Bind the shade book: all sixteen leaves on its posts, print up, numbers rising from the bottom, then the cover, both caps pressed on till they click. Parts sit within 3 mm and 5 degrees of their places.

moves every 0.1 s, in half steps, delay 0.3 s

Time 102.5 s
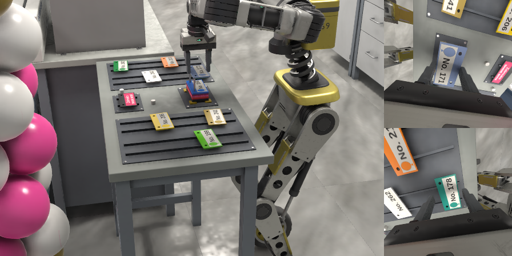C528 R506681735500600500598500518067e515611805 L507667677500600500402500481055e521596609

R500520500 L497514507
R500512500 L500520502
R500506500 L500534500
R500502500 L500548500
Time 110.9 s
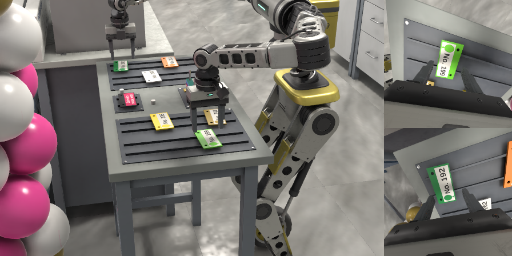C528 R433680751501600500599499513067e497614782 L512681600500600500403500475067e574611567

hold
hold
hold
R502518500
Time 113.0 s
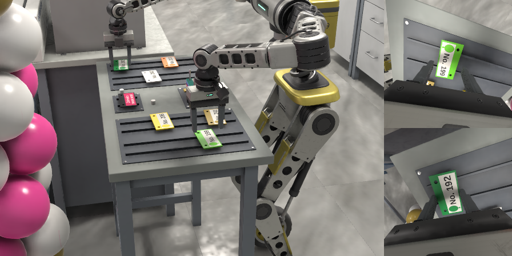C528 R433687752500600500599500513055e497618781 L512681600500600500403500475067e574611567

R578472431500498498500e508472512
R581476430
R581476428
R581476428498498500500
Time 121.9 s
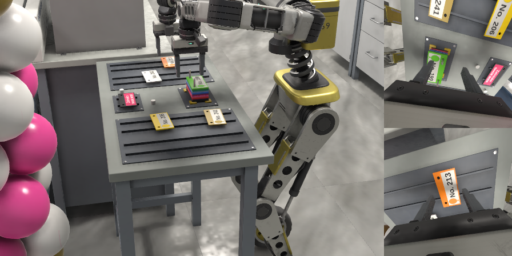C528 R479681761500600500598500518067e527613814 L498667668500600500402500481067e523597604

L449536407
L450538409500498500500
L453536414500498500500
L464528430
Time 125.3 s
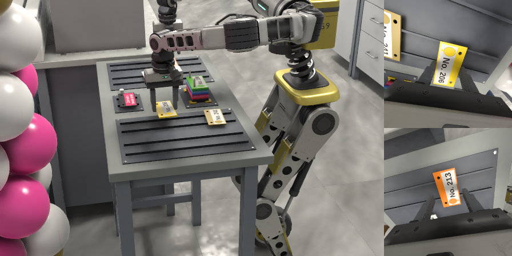C528 R479681761500600500598500518067e527613814 L481679636499600500403500477055e533606589

L555476586500502500500
L554486588500504500500e473474544
L554494588
L551498583
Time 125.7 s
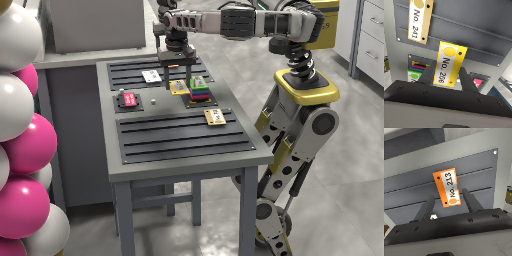C528 R479681761500600500598500518067e527613814 L491668653500600500402500479055e530600593

L541500565500502498500
L528498544
L514500521
L505500507502500500500
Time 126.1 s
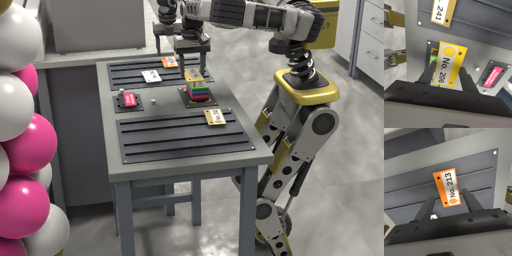C528 R479681761500600500598500518067e527613814 L504666673500600499402500481055e522595606

hold
hold
R500516500 L495504515
R502532500 L495506528
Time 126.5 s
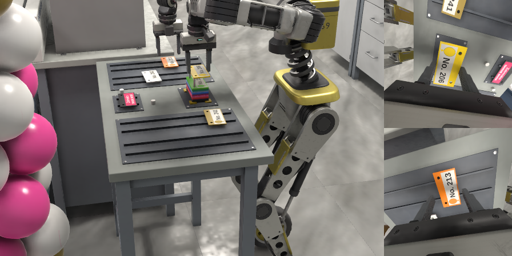C528 R479681761500600500598500518067e527613814 L507666677500600500402500481055e521595608

R502536500 L495510528
R502528500 L497512518
R502520498 L498514508
R500514498 L500518502
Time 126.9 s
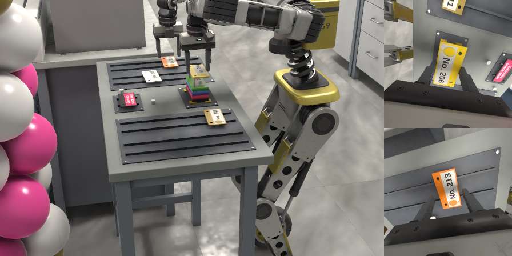C528 R479685761501600500598499518067e526614814 L506667681500600500402500481055e519596612

L500526500
R500502502 L500532500
L500530500
R500500500500500500481 L500524500
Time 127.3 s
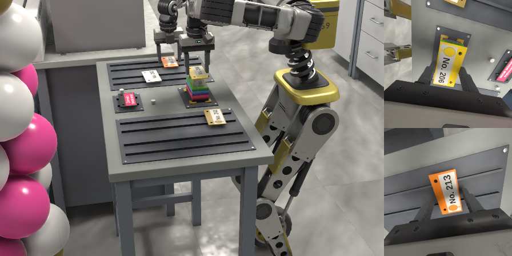C528 R480689761500600500598500518067e525615813 L505671682500600500402500481055e518598614

L500514500
R500500500 L500508500500500500512
hold
hold
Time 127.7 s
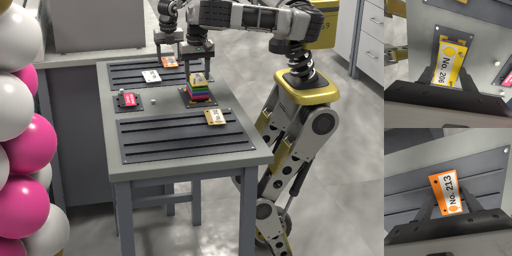C528 R479689761500600500598500518055e525615813 L506677682500600500402500481055e517601614

hold
R500500500500500500504
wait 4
R500484498 L500484500
R504468491 L501466494
R513458464e491482494 L507452473
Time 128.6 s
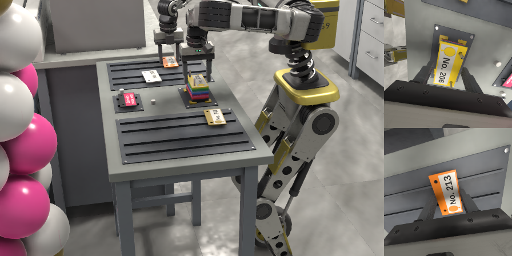C528 R479689761500600500598500518055e526615813 L506677682500600500402500481067e517601614

R523456435e471476480 L514450446500502500500
R526460415 L519470422
R530466408 L524498409500504500500e552498420
R532472406 L526520405e559506418
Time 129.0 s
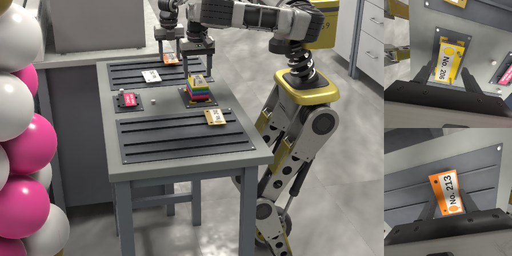C528 R481682756500600500598500518055e523612812 L507670679500600500402500482067e521596608

R532472406 L526528407500504500500
R532472406 L524534407
R532470406 L524536409498504500500
R532472406e449474425 L525536411
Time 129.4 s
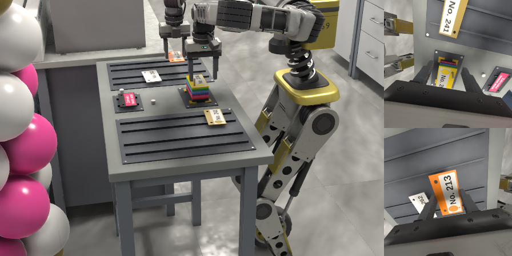C528 R488675737500600501598500518055e511608801 L512670659500600501401500484067e534598590

R532476406e453470416 L524534417498502500500
R533480404 L519526434500502500500
R533484404 L512518458
R532490406 L504508480
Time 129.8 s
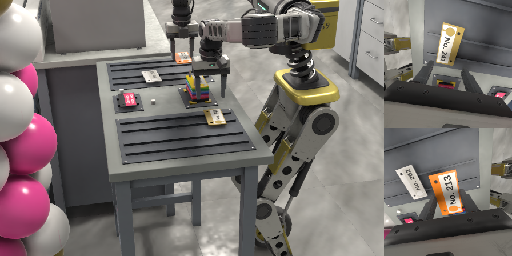C528 R495669717500600500598500518055e500602785 L517677640500600500401500486067e550604576

R531496412 L501504494
R523498431
R515500454 L500500500
R506500479
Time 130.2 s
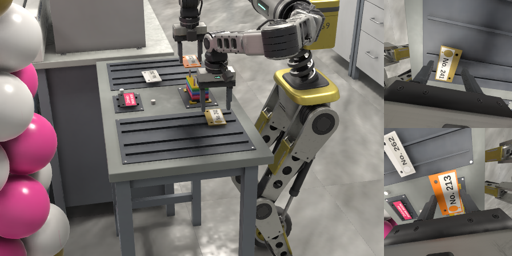C528 R501666699500600501598500518055e494600769 L519681632500600501401500487067e556606573

R501500494
hold
R500500500
R500500498 L500502500
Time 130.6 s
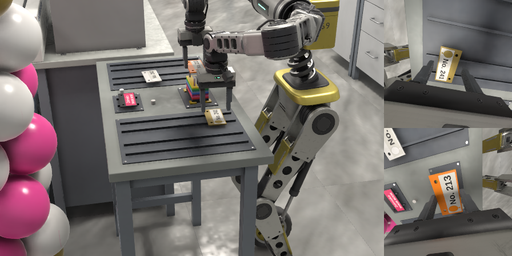C528 R504666688500600500598500518055e492600758 L519681632500600500401500487067e556606573

R503504486500498500500 L500516500
R505508474e499494471 L500530500
R505512474e499496471 L500532498
R503512482e497504481 L500528498
R503516493 L500520500
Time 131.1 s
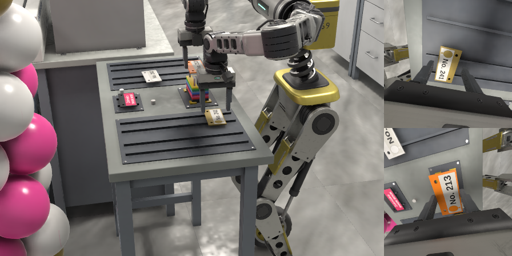C528 R505667687500600500598500518055e492600757 L519682632500600500401500487067e555607573

R500518498 L500514500
R500524500
R500528500
R500526500
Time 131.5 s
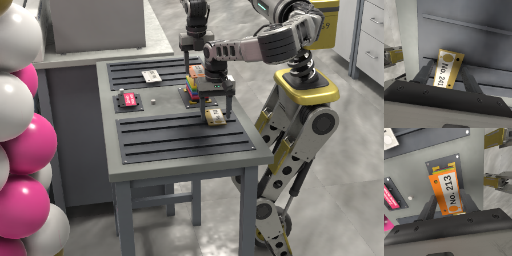C528 R506670683500600500598500519055e491601752 L519688632500600500401500487067e554610573

R500520500 L500500500500502500481
R500512500
R500506500500500500512
hold
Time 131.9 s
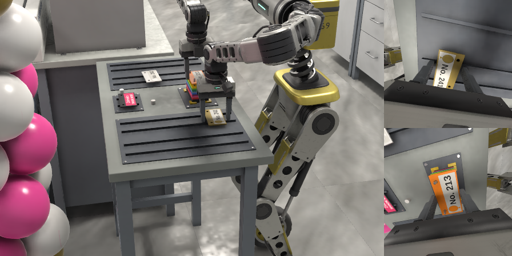C528 R506675683500600500598500519055e491603751 L519689632500600500401500487067e554610573

hold
L500500500500500500504
hold
hold
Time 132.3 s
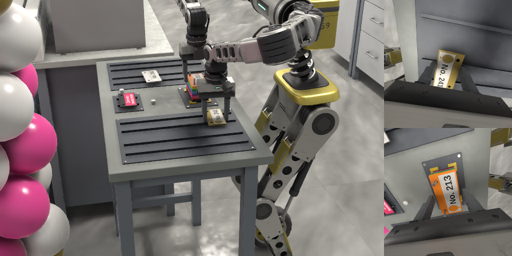C528 R506677683500600500598500519067e491604751 L519689632500600500401500488055e554610573

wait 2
R498482502 L500482502
R493464507 L496464509500498500500
R472456527 L490444531e476466518
R449460551500498500500 L486432554500498500500
R432478566500496500500 L480428572
R427500574 L477436579500496498500
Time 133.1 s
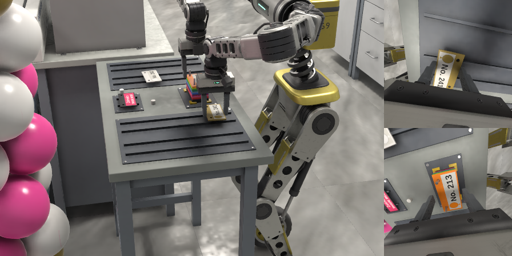C528 R503670685500600500598500519067e491601755 L518682635500600500401500487055e552606574

R425518575500498500500 L475452587500496498500
R425526573500496500500 L474468595500496500500
R425534573 L473484599500496500500e429474582
R425536571500496500500 L474496595500496500500
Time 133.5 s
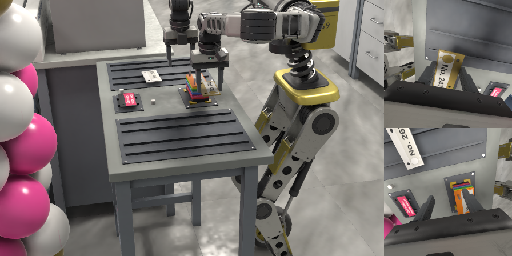C528 R488669700500600500598500521067e494603771 L513668651500600500401500485055e538598585

R427536572e516516542 L478500575
R432534568502498502500 L486502550502498500500
R447524551502498502500 L494500523
R465518534
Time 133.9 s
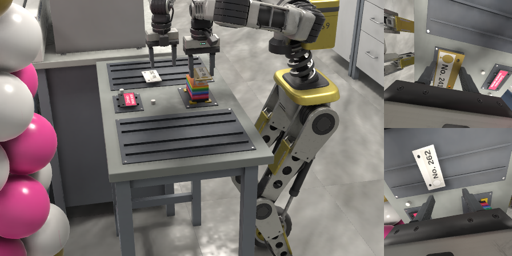C528 R474676714501600499597499524067e497607780 L509666669501600499402500482055e527594600

R482508517
R493502505
hold
hold
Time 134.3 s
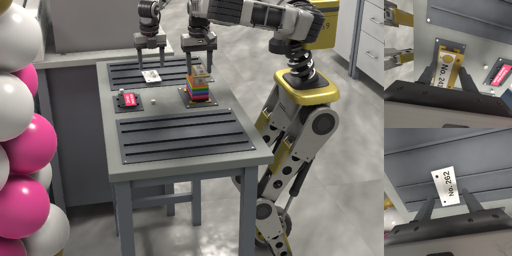C528 R464681724500600500597500525067e499610785 L507666674500600500402500482055e523594605

hold
hold
R502516500 L497504514
R502532500 L495508526
R502538502 L495510526
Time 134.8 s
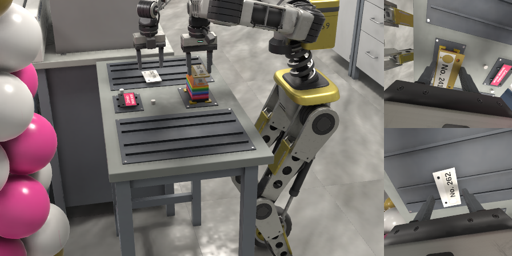C528 R463681724500600500597500525067e499610785 L507666674500600500402500482055e523594605

R502530500 L497510518
R502520500 L498514508
R500514500 L500518502
L500528500
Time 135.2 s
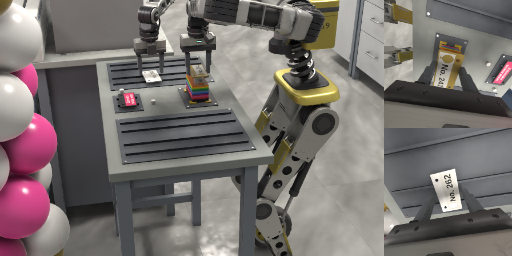C528 R464687724500600500597500525067e498613784 L506668678500600500402500482055e521595610

L500534500
L500526500
L500510500
R500500500 L500502500
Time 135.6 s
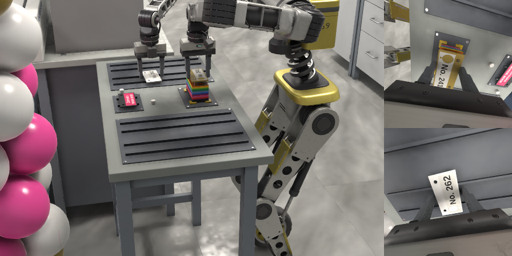C528 R464689724500600500597500525067e498614784 L506673679501600500402501482055e520597610

hold
R500500500500498500481 L500500500500500500512
R500500500
R500500500500500500500
hold
